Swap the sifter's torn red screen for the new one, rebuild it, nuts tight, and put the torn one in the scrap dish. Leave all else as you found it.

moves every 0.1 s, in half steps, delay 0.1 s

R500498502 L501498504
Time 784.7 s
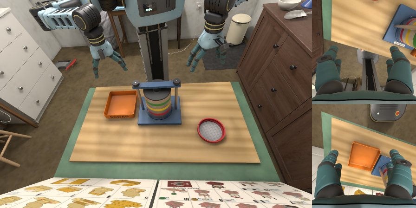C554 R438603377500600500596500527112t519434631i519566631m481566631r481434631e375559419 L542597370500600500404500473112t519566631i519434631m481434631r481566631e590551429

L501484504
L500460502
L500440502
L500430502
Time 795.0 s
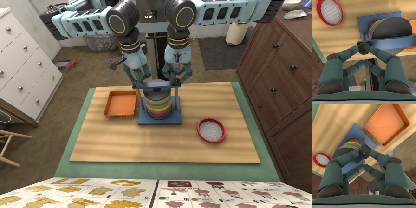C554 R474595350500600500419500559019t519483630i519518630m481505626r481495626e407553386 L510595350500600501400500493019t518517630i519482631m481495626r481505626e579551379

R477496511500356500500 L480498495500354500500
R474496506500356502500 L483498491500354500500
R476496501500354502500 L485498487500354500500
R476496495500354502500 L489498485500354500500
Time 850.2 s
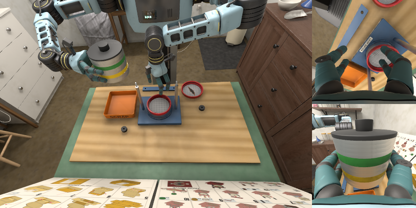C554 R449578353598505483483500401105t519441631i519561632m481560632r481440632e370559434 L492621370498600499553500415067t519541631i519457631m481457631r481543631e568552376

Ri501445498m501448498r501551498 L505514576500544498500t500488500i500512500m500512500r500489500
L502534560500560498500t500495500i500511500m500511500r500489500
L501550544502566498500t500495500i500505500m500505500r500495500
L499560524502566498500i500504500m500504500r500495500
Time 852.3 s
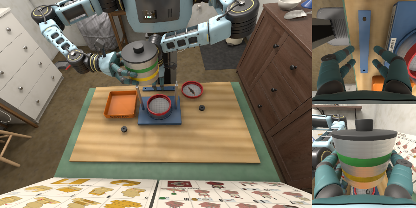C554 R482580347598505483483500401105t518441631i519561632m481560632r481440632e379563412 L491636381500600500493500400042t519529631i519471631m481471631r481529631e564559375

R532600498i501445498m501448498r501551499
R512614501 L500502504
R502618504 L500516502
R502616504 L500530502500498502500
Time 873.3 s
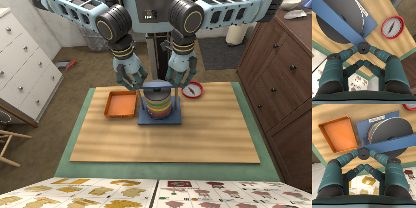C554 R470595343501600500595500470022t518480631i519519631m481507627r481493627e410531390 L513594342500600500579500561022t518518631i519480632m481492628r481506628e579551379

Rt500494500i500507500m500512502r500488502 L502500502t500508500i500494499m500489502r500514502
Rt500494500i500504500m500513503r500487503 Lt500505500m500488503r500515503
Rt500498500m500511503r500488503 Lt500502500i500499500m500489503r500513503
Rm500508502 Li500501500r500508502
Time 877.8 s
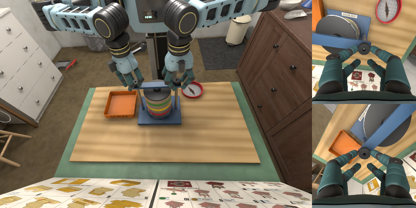C554 R468594344500600500566500425023t518482631i519520631m481513630r481486630e405546388 L511594341501600500599499512021t519519631i519481631m481488630r481513630e577543379

R495498510500554500500t500515494i500475489 L492500504500554500500r500485492
R493498516498600500500t500515494 L484498505500598500500t500484494i500525489m500512494r500488495
R493498522498630500500 L481498509500630500500
R495498524500640498500 L481498513500640500500
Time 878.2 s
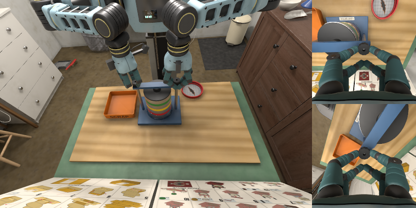C554 R467594345499600500533500406020t518483630i519519631m481505626r481494627e404545389 L509594341500600500597500475019t519517630i519482631m481495627r481506627e575543379

R502498526500642498500e492490506 L483498517500642500500
R506498526500642498500e498486504 L485498521500644500500
R509498523500644500500 L489498523500644500500
R513498521500644500500 L495498524500644500500
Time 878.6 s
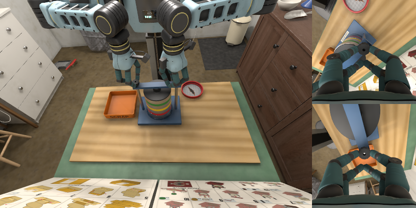C554 R468594349500600499450499413020t518484630i519519631m481505626r481494627e402543390 L506594343500600500543500410019t519517630i519482631m481494627r481506627e574545378

R517498517500644500500 L502498526500642498500
R519498513500642498500 L506498526500642498500
R521498509500642498500e516484495 L509498523500642500500
R520498505500644500500 L513498521500644500500
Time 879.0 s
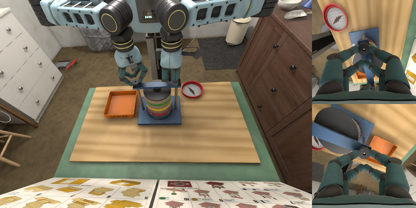C554 R471595351500600500401500483019t518483630i519519631m481505626r481494627e404541389 L506595347500600500458500409019t519517630i519482631m481494627r481506627e576547379

R520498501500644500500 L519498517500644500500
R520498497500644500500 L521500513500644500500
R518498493500644500500 L523498509500642500500e520506507
R515498489500644500500 L522498505500642500500e518502507
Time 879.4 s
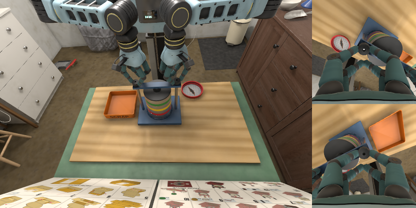C554 R474595350500600500424500565019t518482630i519518630m481505626r481494627e408539388 L509595350500600500403500474019t519517630i519482631m481494627r481506627e580548380

R511498485500644500500 L522498499500642500500
R507498484498644500500 L522498495500644500500
R501498484498644500500e514482499 L519498489500644500500
R497498484498644498500e510482501 L515498485498644500500
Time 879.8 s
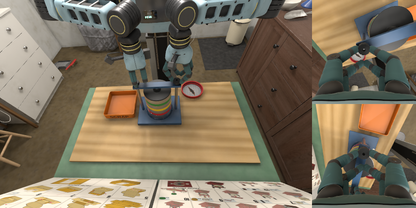C554 R476595347499600500501500600019t518482630i519517630m481505626r481494627e411536387 L513595349500600500418500557019t519517630i519482631m481494627r481506627e582549381

R491498485500644498500e508484502 L511498483498642500500
R487498487500644498500e506486502 L507498482500642500500
R483498489500644500500 L503498480500642498500
R482498493500644500500 L497498480500644500500
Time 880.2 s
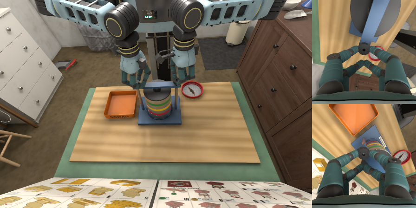C554 R474595343500600500578500563019t518482630i519517630m481505626r481494627e411533388 L515595346500600500491500600019t519517631i519482631m481494627r481506627e582550380

R480498497500644500500 L493498482498644500500
R480498501500634500500t500512496i500484494m500492496r500508496 L489500485500634500500t500488496i500518493m500509496r500492496
R484498505500598500500t500503499i500495499m500498499r500502499 L489498491500598500500t500497499i500505498m500503499r500498499
R490498505500558500500t500499500i500501500m500501500r500499500 L494498496500558500500t500501500i500499500m500499500r500501500
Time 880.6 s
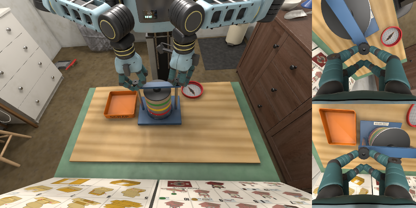C554 R471595342500600500599500484020t518482630i519518631m481505627r481493627e410531389 L514595342500600500568500573019t519518631i519482631m481494627r481506627e579551379

Rt500496500i500503500m500503500r500497500 L498498500498526500500t500503500i500497500m500497500r500503500
Rt500494500i500505500m500507501r500493501 Lt500505500i500495500m500493501r500506501
R500500502500502500500t501493500i500506499m500513502r500488502 Lt500507500i500493500m500487502r500513502
Rt501497501i500504500m500514504r500488503 L500500502500500500500t500504500i500496500m500487503r500513503
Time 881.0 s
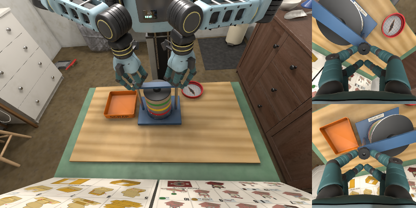C554 R470594343500600500595500468029t518477630i519522631m481510627r481489628e410531390 L513594342500600499580500560028t519522631i519478631m481490628r481510628e579551379

Ri500501500m500511503r500490503 Lt500501500m500489502r500511502
R502498502498488500500m500507502 L500500504500488500500r500507501
R508498502498446500500m500504501r500496501 L507498510500446500500m500496501r500504501
R514498501500402500500m500503501 L511498515500402500500r500503501
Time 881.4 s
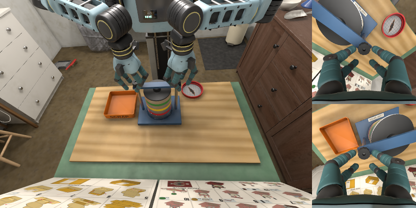C554 R470595343500600500596500472033t519475631i519524631m481522631r481478631e410531389 L513595342500600500578500563033t519525631i519475631m481478630r481522630e579551379

R520498505500370500500 L511498519500370500500
R522498507500360500500r500499500e513514489 L509498521500360500500m500499500e512492505
R521498513500358500500m500501500 L503500524500358500500
R517498515500358502500 L499498524500356500500
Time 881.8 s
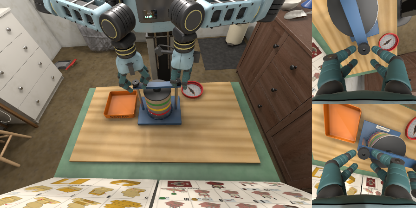C554 R473594343500600500589500546033t519475631i519524631m481524631r481476631e411534388 L515595345500600500513500599033t519524631i519475631m481476631r481524631e582550380

R513498519500356500500 L493498522500356502500
R509500521500356500500 L487498521500356502500
R505500524500358500500 L483500519500358500500
R501500524498358500500 L481500515500358500500
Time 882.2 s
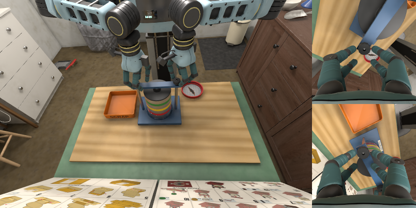C554 R476594346500600500522500598033t519475631i519524631m481525631r481476631e411537387 L514595348500600500432500573033t519524631i519475631m481476631r481524631e582550380

R495498524500358500500e486510503 L481498511500358500500e486488495
R491498523500356500500e484508505 L478498507500356500500
R485498521500356502500 L478498501500356500500
R483500517500356500500 L478500497500356500500
